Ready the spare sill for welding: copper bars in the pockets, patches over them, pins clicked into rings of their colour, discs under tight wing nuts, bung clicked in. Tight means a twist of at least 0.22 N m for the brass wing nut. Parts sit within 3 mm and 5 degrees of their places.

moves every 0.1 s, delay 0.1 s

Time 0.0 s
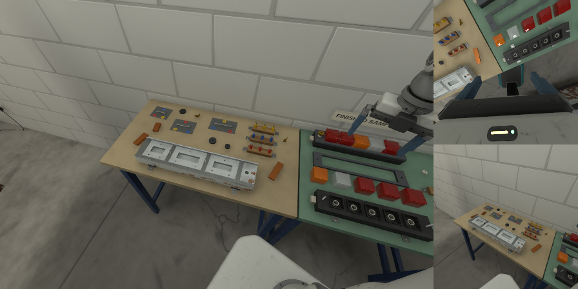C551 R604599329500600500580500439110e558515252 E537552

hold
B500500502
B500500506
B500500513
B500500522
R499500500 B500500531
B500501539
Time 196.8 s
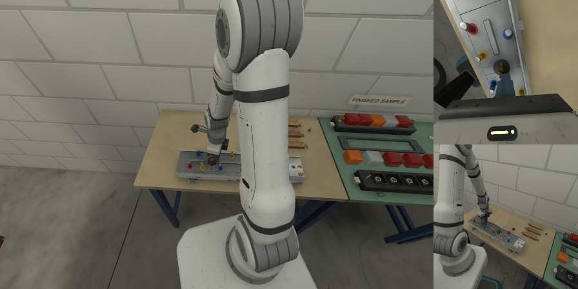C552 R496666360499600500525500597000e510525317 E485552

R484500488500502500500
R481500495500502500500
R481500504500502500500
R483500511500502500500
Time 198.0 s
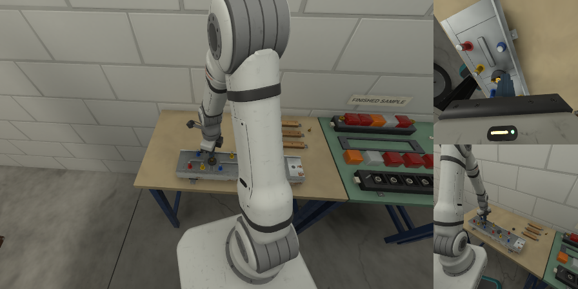C551 R492666365500600500534500594000e508527320 E485552

R510500483500503500500
R502500481
R494500481500502499500
R488500483499502499500
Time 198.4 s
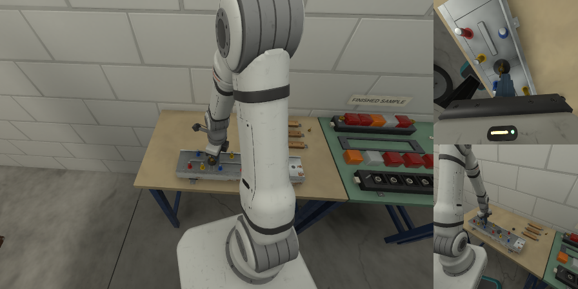C552 R496666360499600501538499593000e510525317 E485552

R483500491499502500500
R481500499499502500500
R482500507500503500500
R485500513
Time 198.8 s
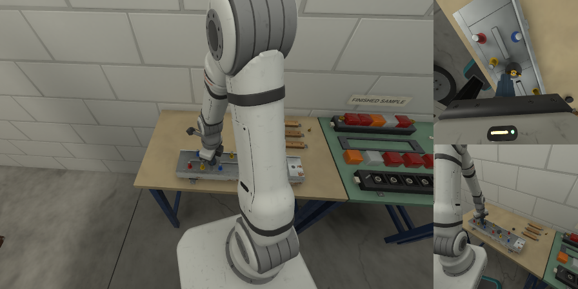C551 R490666356500600500540500591000e506525316 E485552

R492500518500502501500
R500500520500502501500
R507500518500503500500
R512500515
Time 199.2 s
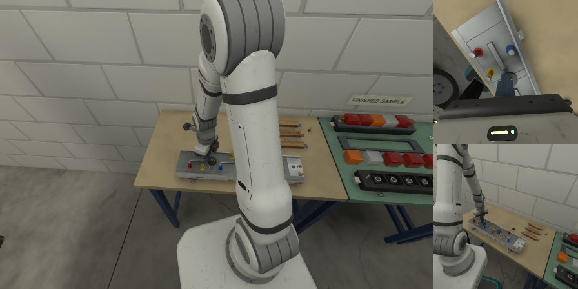C551 R487666362500600500544500590000e505527319 E485552

R517500507500502500500
R520500500501502500500
R518500491500503500500
R514499487500502500500
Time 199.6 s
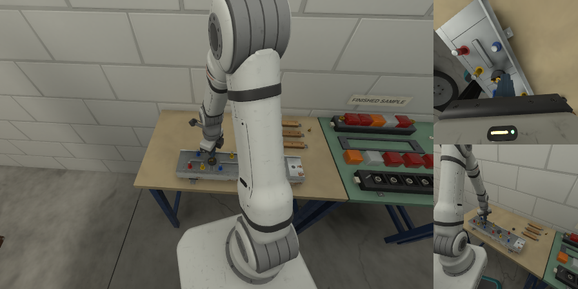C551 R493666365500600500547500589000e508527321 E485552

R508494489
R501489495500500500528
R490491497
R482496497
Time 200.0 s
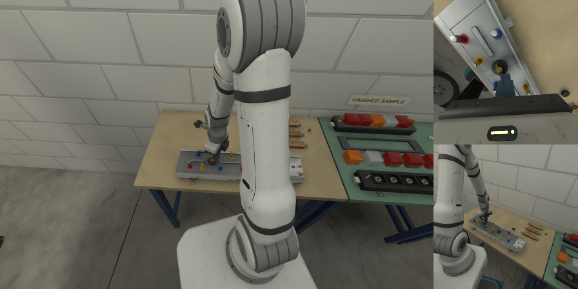C551 R497664362500600500548500588000e511525317 E485552

R485500497
R494500498
hold
hold
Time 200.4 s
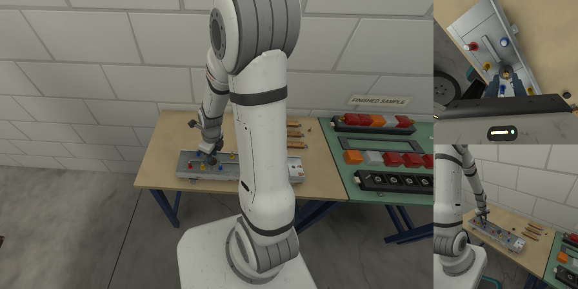C551 R492663361500600500548500588028e508524316 E485552

hold
hold
hold
R500507500
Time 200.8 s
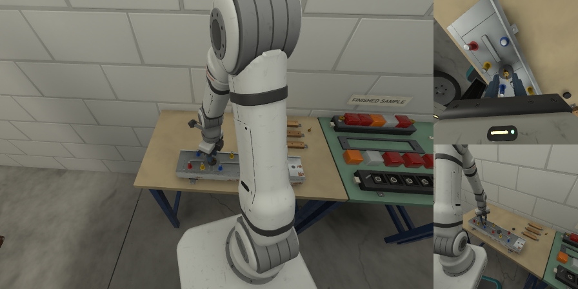C551 R492663361500600500548500588028e508524316 E485552

R500513501
R500514501
R500509500
R500504499
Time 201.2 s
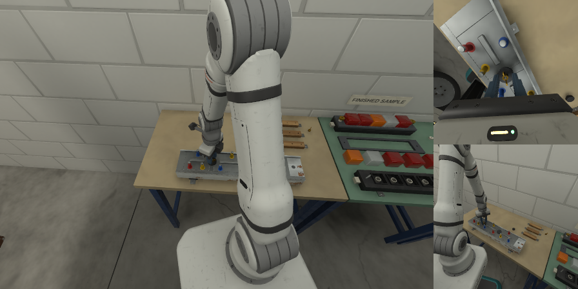C552 R492668361500600500548501588028e507526319 E485552

hold
hold
R500500500500500500472
hold
hold
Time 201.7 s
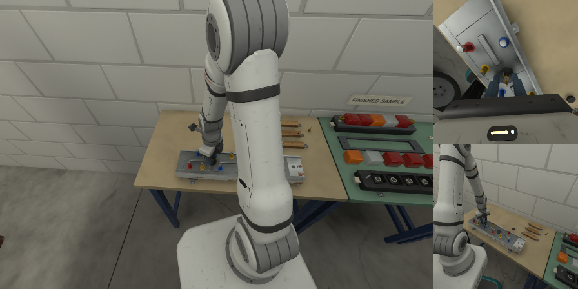C551 R492668361500600500548500588028e507527320 E485552

hold
hold
hold
R500500500500504500500
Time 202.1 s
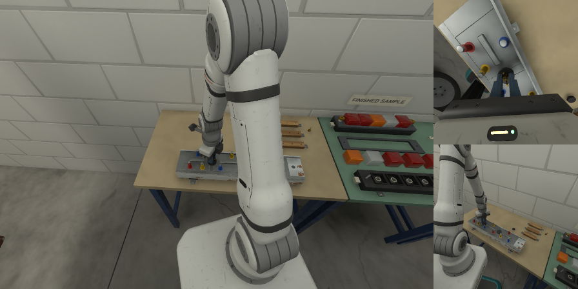C551 R492668361500600500548501588013e507527320 E485552

R500500500500523500500
R500500500500543499500
R500500500500554499500
R500500500500557500500
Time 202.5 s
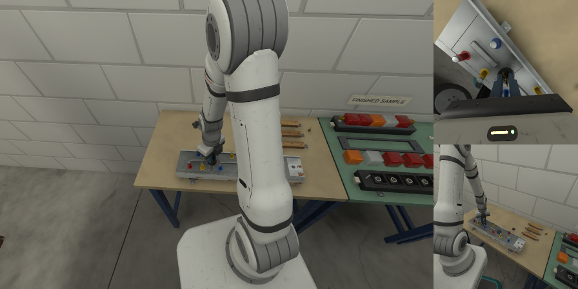C551 R492668361500600500566501575013e507527320 E485552

R500500500501557500500
R500500500500557500500
R500500500500557500500
R500500500500557500500
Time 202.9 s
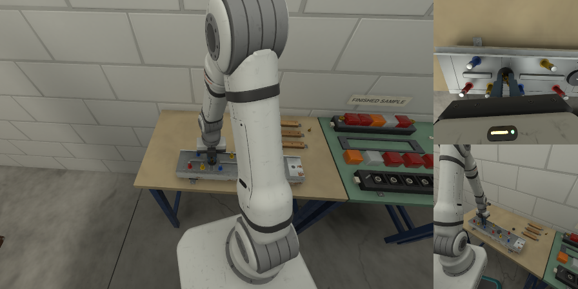C551 R492668361500600500600500505012e507527320 E485552

R500500500500557500500
R500500500500557500500
R500500500500557500500
R500499500500557499500
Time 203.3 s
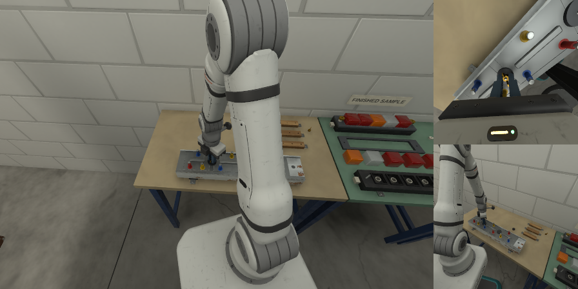C551 R492668361500600500565500424012e507527320 E485552

R500499500500557499500
R500499500500557500500
R500499500500558500500
R500500500500500500500
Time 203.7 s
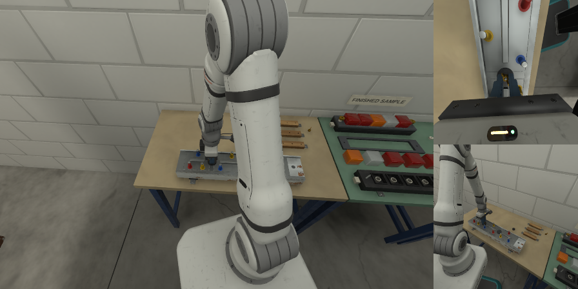C551 R492668361500600500501500400012e507527320 E485552

hold
hold
hold
hold
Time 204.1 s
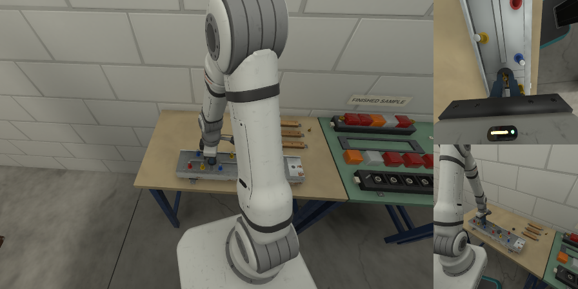C551 R492668361500600500490500400012e507527320 E485552

R500500500500499500510
R500500500500499500509
hold
hold
hold
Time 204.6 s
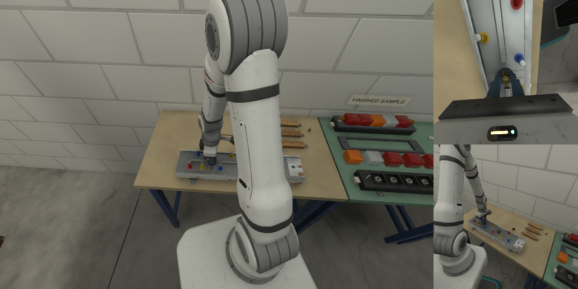C551 R492668361500600500491500400021e507527320 E485552

hold
R501491500
R504482501500500500506
R512479505500498500500
R522483510500495500500
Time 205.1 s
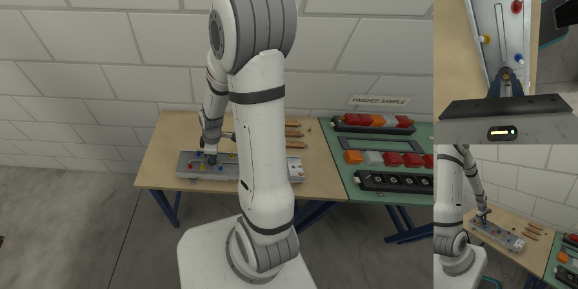C551 R493664361500600500491500400024e508525317 E485552

R535488517500492500500
R545491521500490500500
R550495522500489500500
R551499523500489500500
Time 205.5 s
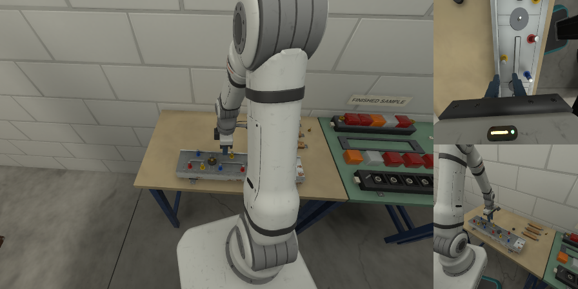C551 R508659368500600500503500400027e516523316 E485552

R551503524500489499500
R551506523500489499500
R551508523500489499500
R551509523500489500500
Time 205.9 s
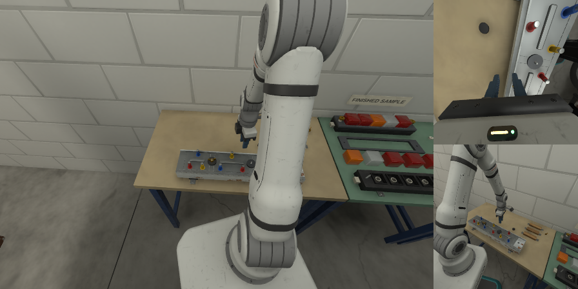C551 R529660377500600500519500402027e525526321 E485552

R551509524500489500500
R551509523500489499500
R551509523501489499500
R551509523501489500500
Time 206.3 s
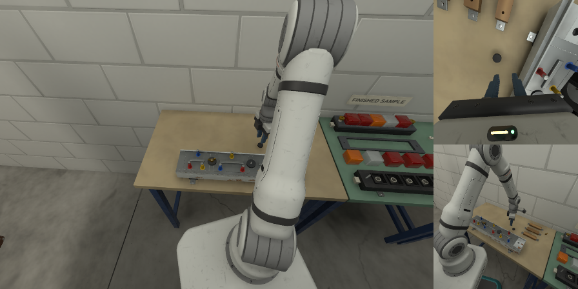C551 R548664386500600499532499405027e536532329 E485552

R551509523500490500500
R551509524500490499500
R550509524500489499500
R550508523501489500500
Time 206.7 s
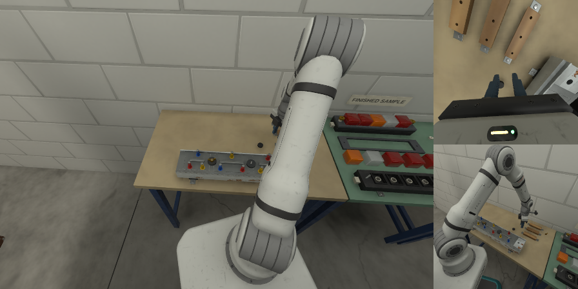C551 R569667396500600499546500411027e547540336 E485552

R551508523501489500500
R551509523500489499500
R550509523500489499500
R550509523500489500500
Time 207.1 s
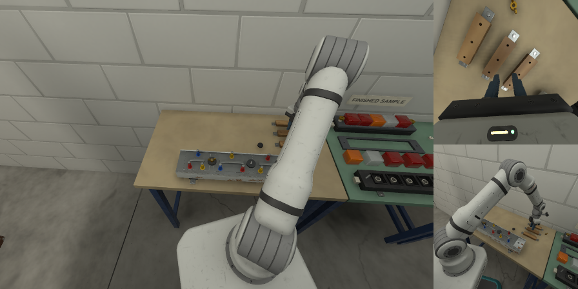C551 R593671406500600499562499421027e559551343 E485552

R551508523501490500500
R550509522501490500500
R544509520501490499500
R536508517500490499500
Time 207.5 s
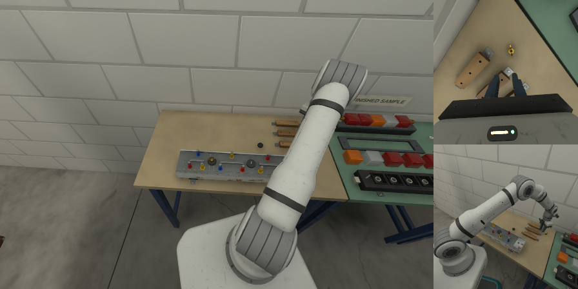C552 R614675415499600500573500431027e570566348 E485552

R525508512
R516509508
R507506503
hold
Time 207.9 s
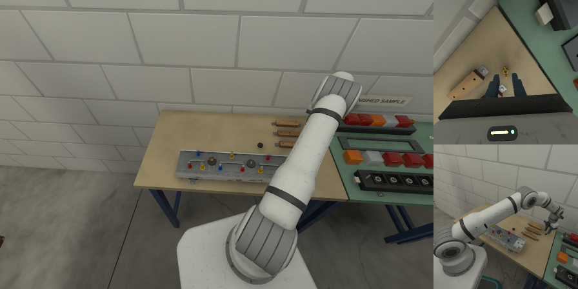C552 R623678420500600499577500437027e576578351 E485552

R500499500
hold
hold
hold
hold
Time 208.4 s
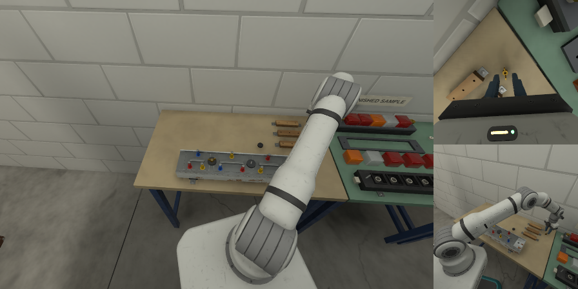C551 R623679420500600500577500437027e577579351 E485552

R500508501500498500500
R500516501500497500500
R500518501
R500513501
R500508500
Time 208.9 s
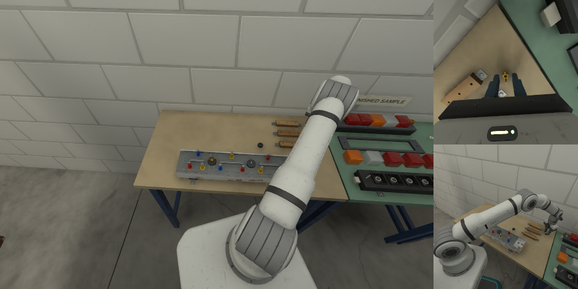C552 R623683420500600500579500439027e577582352 E485552

R500505500
hold
hold
R500500500500499500473
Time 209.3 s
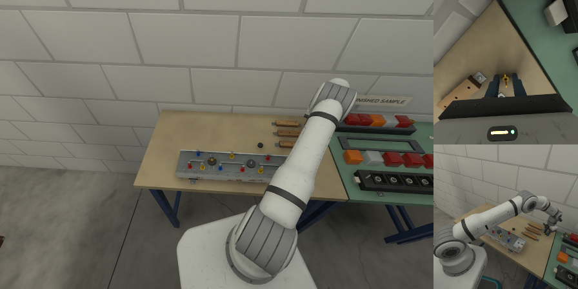C551 R623686421500600500579500439027e577584352 E485552

hold
hold
hold
hold
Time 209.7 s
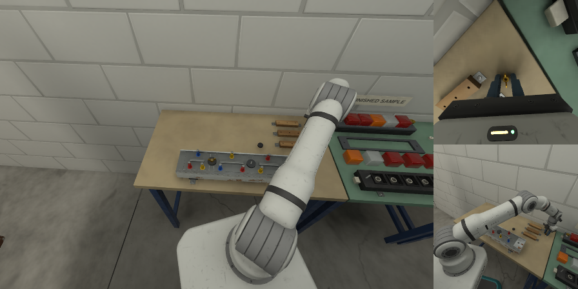C551 R623686421500600500580500439017e577584352 E485552

hold
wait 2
R499491499
R496482497
R487478491501499500500
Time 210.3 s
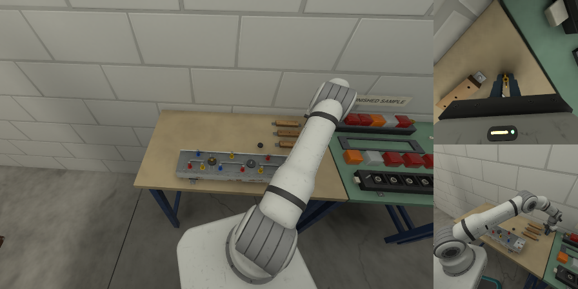C551 R623686421500600500580500439013e577583352 E485552

R477481483500497501500
R466484476500495501500
R459485471500495500500
R456486468500494500500
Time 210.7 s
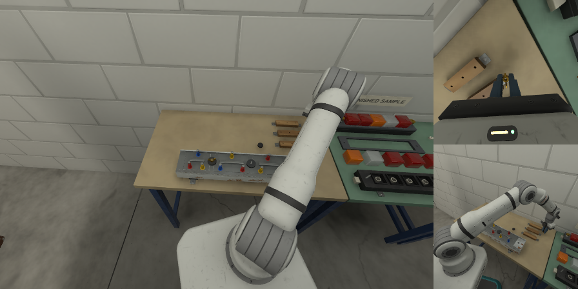C552 R615678415500600500582500442013e572569348 E485552

R455486467499494500500
R455487468499494501500
R455486468499494501500
R456486468500494500500
